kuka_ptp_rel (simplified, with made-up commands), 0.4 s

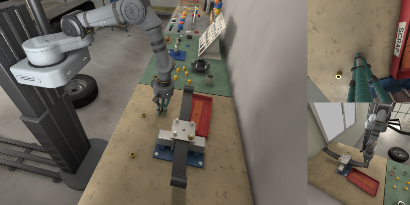R joints -50 55 65 93 -6 26 -130, 555 90 16, 0 0 -100, 88 48 0, 18. Torso joints 887. Base. Camera 633 -539 669, -14 72 -68, 98 21 2

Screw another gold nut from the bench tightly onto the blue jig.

PTP_REL {A1 -1.43, A2 1.76, A3 -1.61, A4 0.19, A5 -0.44, A6 1.60, A7 -0.72}
GRIP(9.3)
